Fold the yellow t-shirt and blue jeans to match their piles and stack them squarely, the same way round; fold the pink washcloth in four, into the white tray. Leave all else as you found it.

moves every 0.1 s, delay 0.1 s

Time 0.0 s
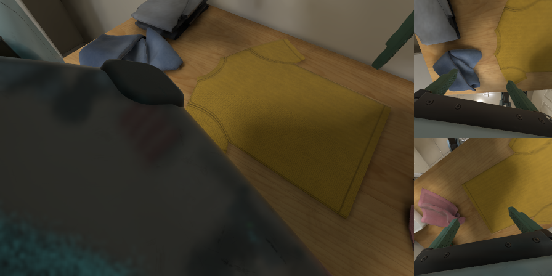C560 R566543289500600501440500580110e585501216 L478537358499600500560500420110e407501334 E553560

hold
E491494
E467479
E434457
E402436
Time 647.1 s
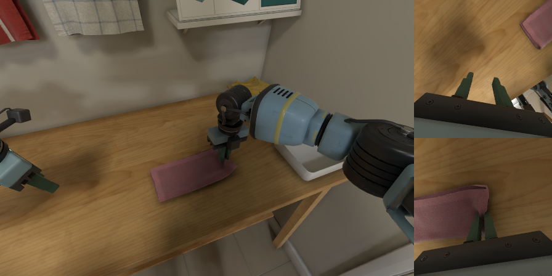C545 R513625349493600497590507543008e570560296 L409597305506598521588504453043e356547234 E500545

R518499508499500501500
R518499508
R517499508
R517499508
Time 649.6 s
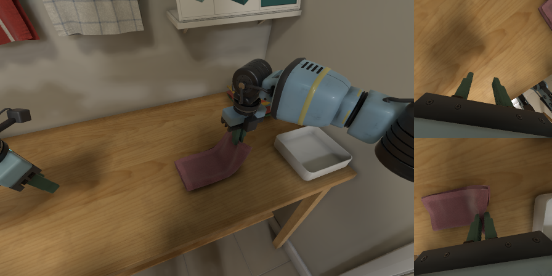C545 R522609352496600505590501543008e579550296 L408597305506598521588504453043e356547234 E500545

R478490491504500494500
R477492490505500494500
R477495490505500493500
R477498490505500493500
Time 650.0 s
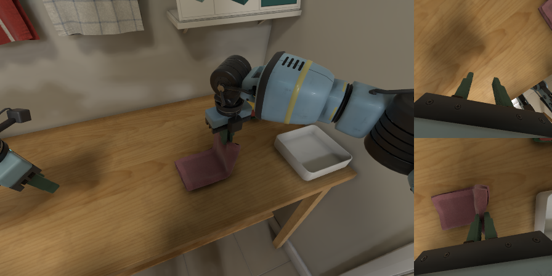C545 R513605348505599511590491542008e572546298 L409597305506598521588504453043e356547234 E500545

R478501490504500493500
R478506490504500493500
R479510491505501493500
R480512491505501493500
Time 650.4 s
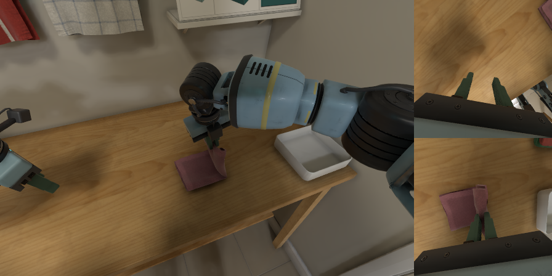C545 R503605344515597518588479541008e562545298 L409597305506598521588504453043e356547234 E500545

R481513491504500493500
R482514492504500493500
R484514493504500493500
R486513494503501494500
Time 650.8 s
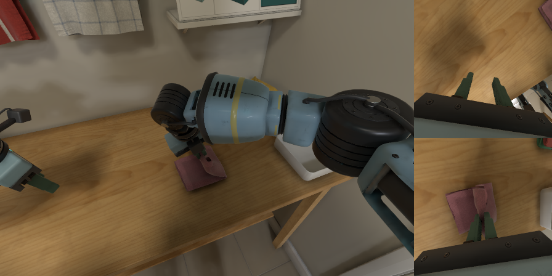C545 R494611340525594524586467539009e550547297 L409597305506598521588504453043e356547234 E500545

R488514495503501494500
R489515495503500495500
R489515495503500495500
R491514496503500495500
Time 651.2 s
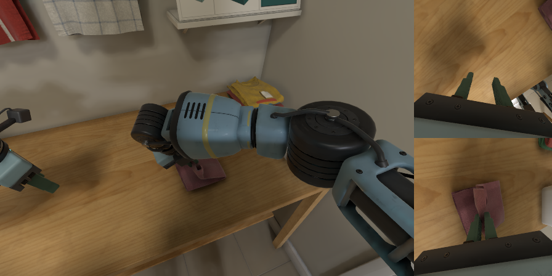C545 R489617338534590528583457537009e540551295 L409597305506598521588504453043e356547234 E500545

R492514496502500496500
R494513498502500497500
R495512498502500497500
R497507498
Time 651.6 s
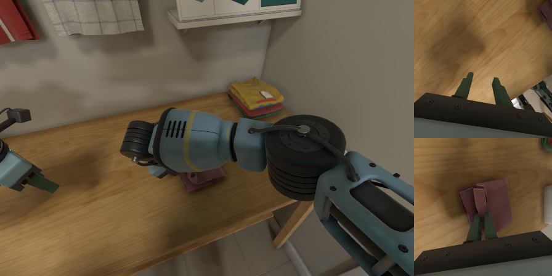C545 R485623336539587531580451535009e532555292 L409597305506598521588504453043e356547234 E500545

hold
hold
hold
hold
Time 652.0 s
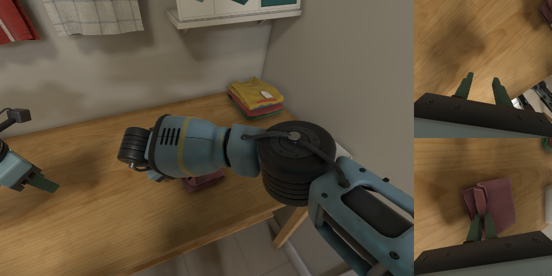C545 R484625336541586532579449534009e530556291 L409597305506598521588504453043e356547234 E500545

R499500500500500500508
R499500500499500501510
R499499499499500501504
R499499500500500501503
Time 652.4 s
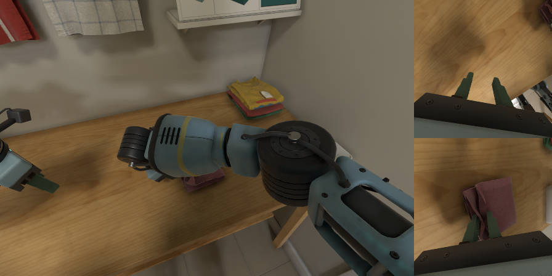C545 R484625336540586531580450535017e530556291 L409597305506598521588504453043e356547234 E500545

R498499500500500502500
R498499499499500502500
R496500498499500502500
R493500497499500503500
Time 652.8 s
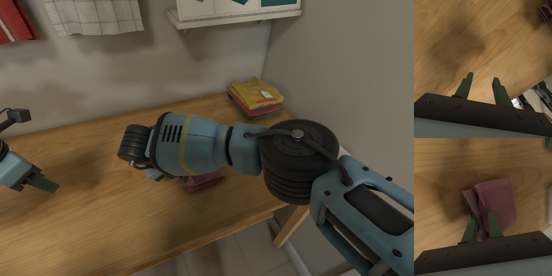C545 R483624335538587531581453535022e531556291 L409597305506598521588504453043e356547234 E500545

R491501496498500504500
R490501496498499505503
R490500496498499505500
R490500496498500506500
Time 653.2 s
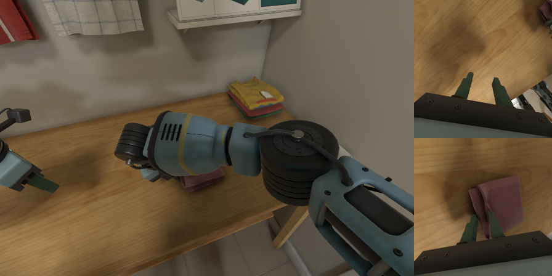C545 R479625334532590529583459537025e531556291 L409597305506598521588504453043e356547234 E500545

R490500496497500506500
R492500497497499506500
R494501497497499507500
R496500498498499507505
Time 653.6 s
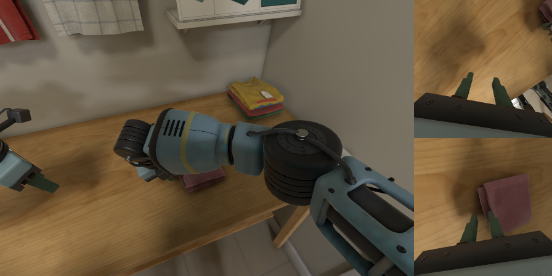C545 R475625332523594525586468539025e532556291 L409597305506598521588504453043e356547234 E500545

R499498500498500505500
R500495500498500503508
R501492500498500502500
R501490500499500502504
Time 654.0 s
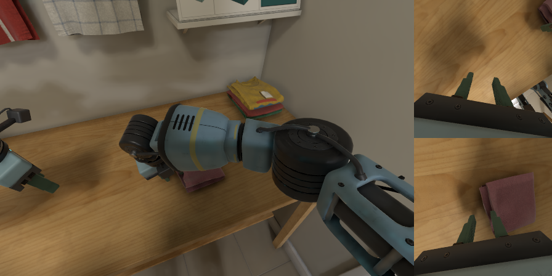C545 R475623332517596522588475540034e536556293 L409597305506598521588504453043e356547234 E500545

R501488500499500503500
R501486500
R502485500499500502500
R502486500498500502504e507497502
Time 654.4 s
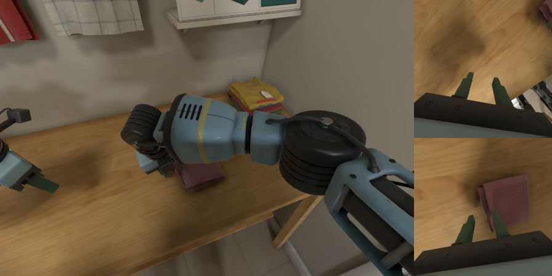C545 R475618332513597521589479541038e539554294 L408597305506598521588504453043e356547234 E500545

R502488501
R502490501499500501500
R501494500
R501498500
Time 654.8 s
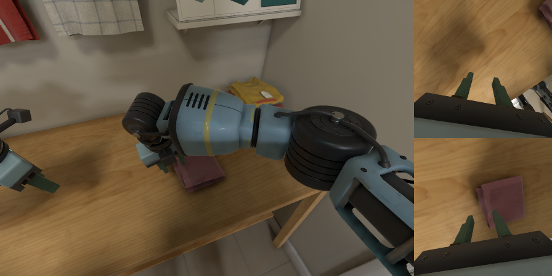C545 R476613332511598519589482541042e541552295 L408597306506598521588504453043e356547234 E500545

hold
hold
R501503501499500500500
R503506501498500500504
R505508502497500500500
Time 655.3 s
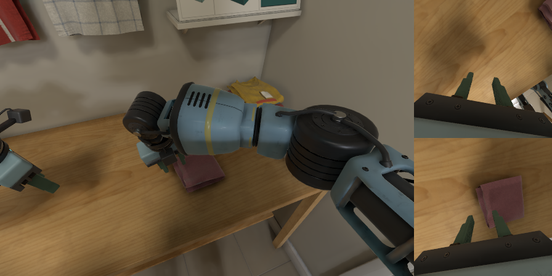C545 R476613332511598519589482541042e542552295 L409597306506598521588504453043e356547234 E500545

R505509502497500500504
R505510502497500500500
R505511502496500500500
R504511502496500500500
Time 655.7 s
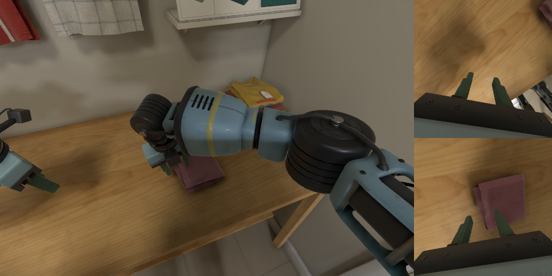C545 R478617333511598514589484542048e542554295 L409597306506598521588504453043e356547234 E500545

R503511501496500500500
R502511500
R502511501
R501511501
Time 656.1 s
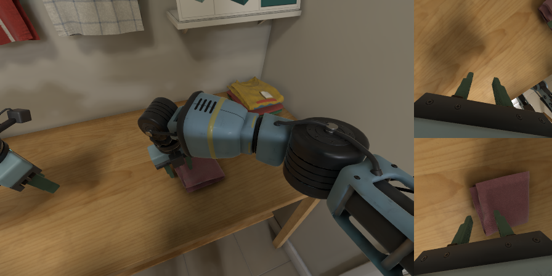C545 R480622333511599509589486542048e542557294 L409597306506598521588504453043e356547234 E500545

R501511500
R500510500
R501508501
R500507500
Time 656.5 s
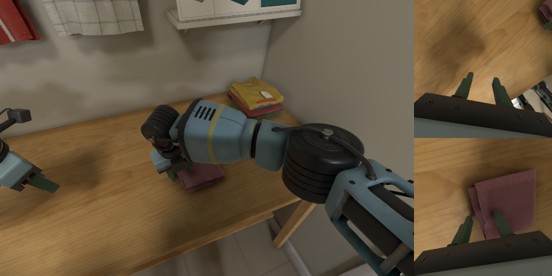C545 R480627334511599509589486543048e541560294 L409597306506598521588504453043e356547234 E500545

R500506500500500500493
R502504501501500499500
R502503501501500497493
R503503501501500496500
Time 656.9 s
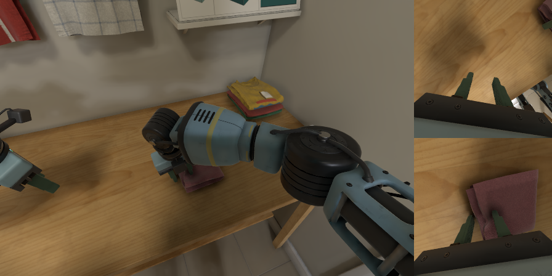C545 R481628334512599510589485542041e541560294 L408597306506598521588504453043e356547235 E500545

R503503501502500496492
R504502502502500497500
R503503501501500497493
R505503502502500496500
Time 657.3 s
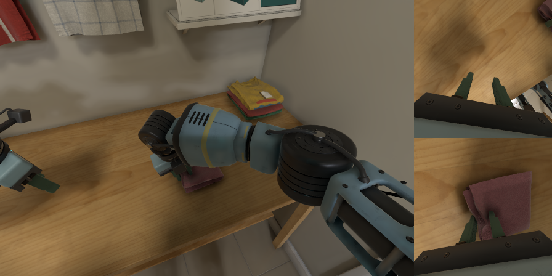C545 R482628335518598513588478542027e539560293 L409597306506598521588504453043e356547235 E500545

R504503502502500496492
R505503502501501496500
R504504501501500496494
R504504502501500497500
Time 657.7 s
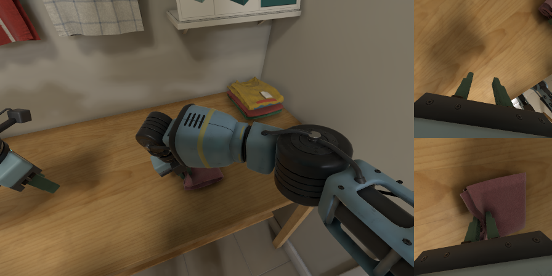C545 R483628335524596515587472541014e537559293 L409597306506598521588504453043e356547235 E500545

R503505501501500499495
R503505501500500499495
hold
hold
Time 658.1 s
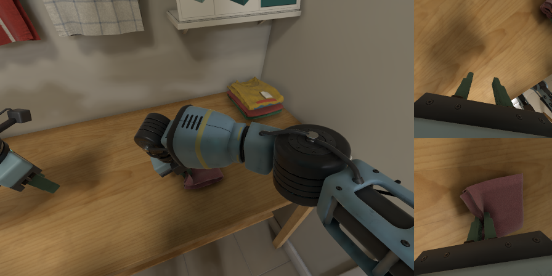C545 R484628336526595517586469541007e536559293 L409597306506598521588504453043e356547235 E500545

hold
hold
R502504500
R502500500
R503496501
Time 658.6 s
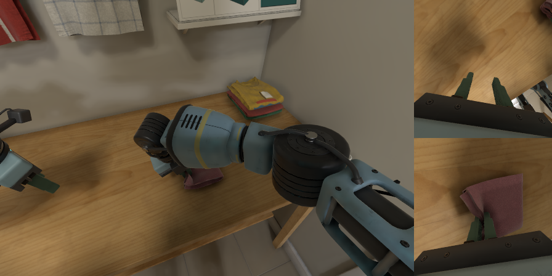C545 R484628336526595517586469541007e536559293 L409597306506598521588504453043e356547235 E500545

R503491501
R503487501
R503485501
R502484501
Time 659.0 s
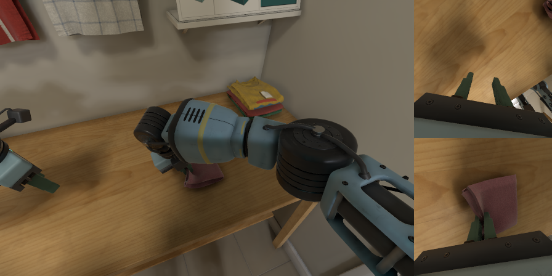C545 R485623336526595516586469541007e538557293 L409597306506598521588504453043e356547234 E500545

R502486500
R501490500
R501494500
hold
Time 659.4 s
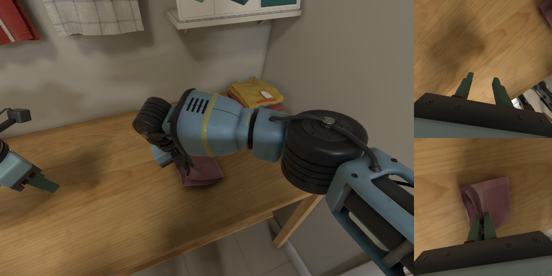C545 R486618336526595516586469541007e540554294 L408597306506598521588504453043e356547234 E500545

hold
hold
R499503500501500499500
R498505500502500498500
R498507499503500497500
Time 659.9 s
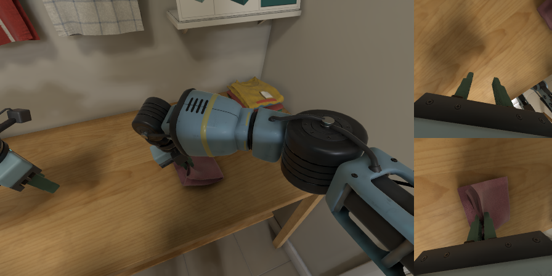C545 R486618336527595517586468540007e539553294 L408597306506598521588504453043e356547234 E500545

R498508499503500496500
R497508499503500496500
R497508499503500496500
R497509499503500496500
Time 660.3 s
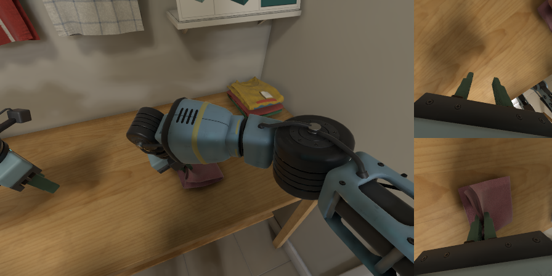C545 R485622336532592521584462539007e536555293 L409597306506598521588504453043e356547234 E500545

R498508499503500497500
R498507499503500497500
R499506500502500498505
R499503500
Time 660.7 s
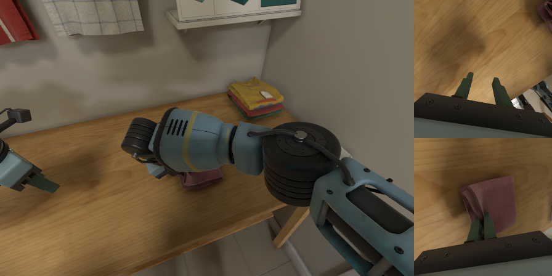C545 R484625335536590525582457537009e532557291 L409597306506598521588504453043e356547234 E500545

R499500499501499500504
R498499499
R498500500501500501508
R498500500
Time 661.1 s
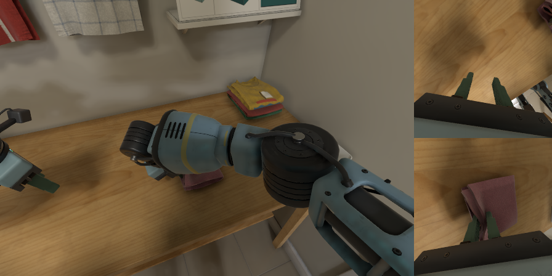C545 R483625335536590526582456537023e531557291 L409597306506598521588504453043e356547234 E500545

R498499499500500501500
R495499498499500502500
R493500497499500504500
R491500495499499505500
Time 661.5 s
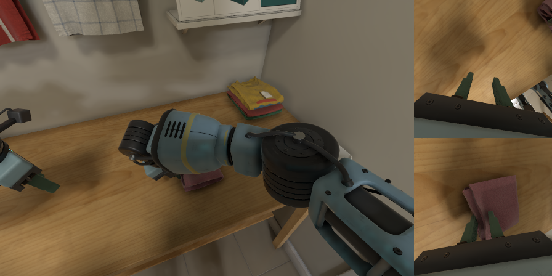C545 R481625335534591526583459537024e531557291 L409597306506598521588504453043e356547234 E500545

R490500495499499505503
R490500496498500505500
R490500496498500506500
R492500497498499506500
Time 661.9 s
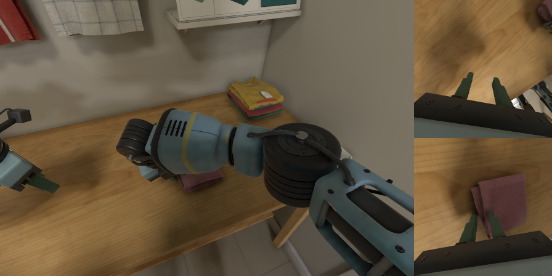C545 R477625333526594524586466539027e532557291 L409597306506598521588504453043e356547234 E500545

R495500498498499506503
R497497499498500506500
R499493499497500506503
R501483501496500505500
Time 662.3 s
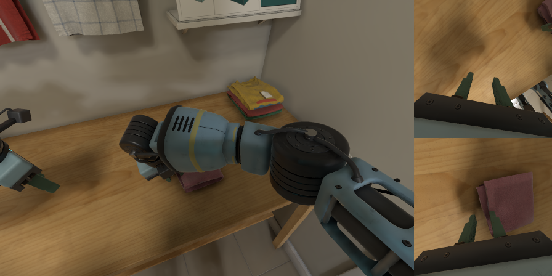C545 R475624332517596521588475540033e535557292 L409597306506598521588504453043e356547234 E500545

R503475502496500505503
R504476502497500505500
R505482502497500504500
R507489503496500504500
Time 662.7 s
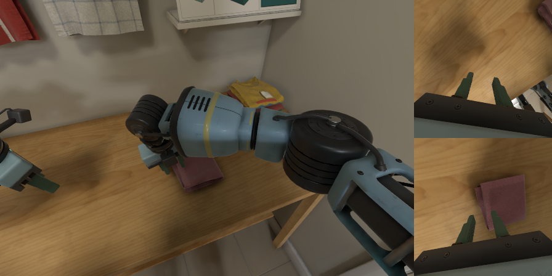C545 R476615332510598516590484541036e541554295 L409597306506598521588504453043e356547234 E500545

R508496504496500504503
R510500505497500504500
R512500506497500504500
R515500507497500504500
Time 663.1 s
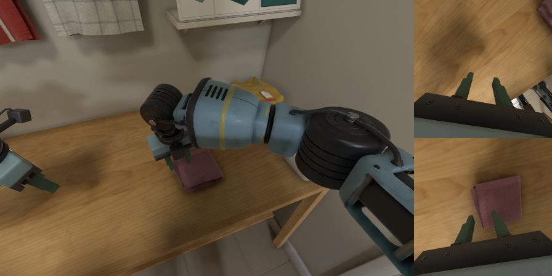C545 R480613334504599511590492542039e547553296 L409597306506598521588504453043e356547234 E500545

R517500508497500504503
R519499508497500504500
R520500509497500503500
R521500509497500503500
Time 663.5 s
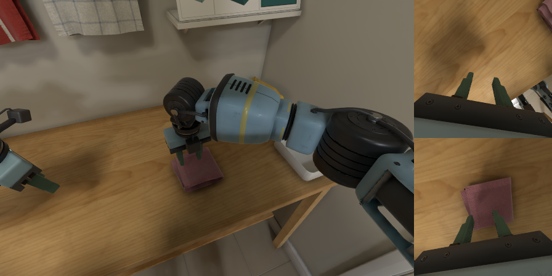C545 R488613338498600506591499542042e555554297 L409597306506598521588504453043e356547234 E500545

R521500509498500503500
R521500510498500503500
R520500510498500503503
R520500509498501503500
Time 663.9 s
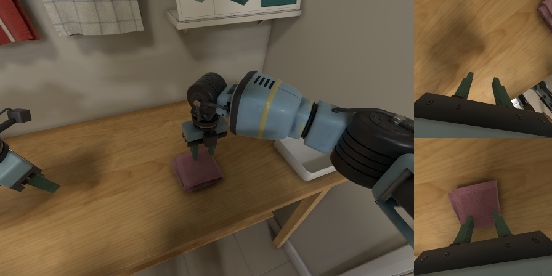C545 R497613342494600503591505542042e563555297 L408597306506598521588504453043e356547234 E500545

R519500508498501503503
R517500508498500503500
R515500507
R509500504499500501500
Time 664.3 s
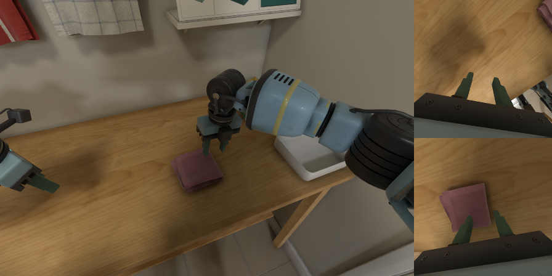C545 R505613346489599500590510541046e570556297 L408597306506598521588504453043e356547234 E500545

hold
hold
hold
R500503499
R500507499499501500497
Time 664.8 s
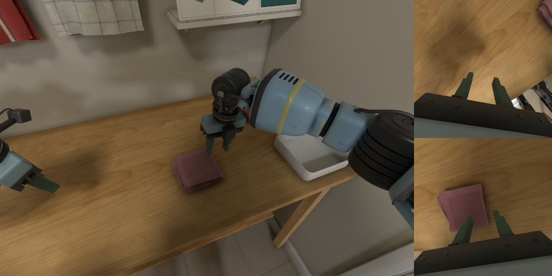C545 R507613346489599499590511541046e571556297 L409597306506598521588504453043e356547234 E500545

R499510499
R499511498499501501500
R499512498499501501500
R499513498499501501496
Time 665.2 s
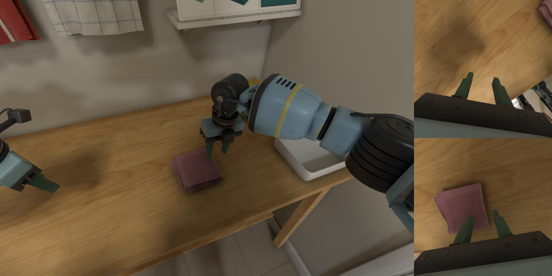C545 R506617346488599498591512540043e571558296 L409597306506598521588504453043e356547234 E500545

R499513499499501501500
R499513499499501501500
R499512499
R499512500
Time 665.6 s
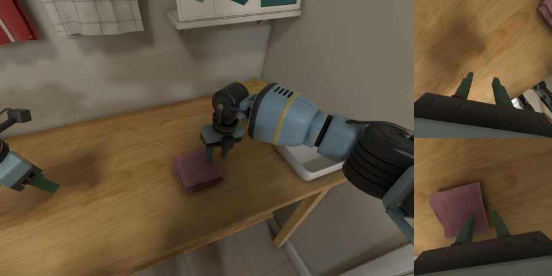C545 R506622345487599497591514538039e570561296 L409597306506598521588504453043e356547234 E500545

R499512500
R499510500
R499508500
R499507500500501500492
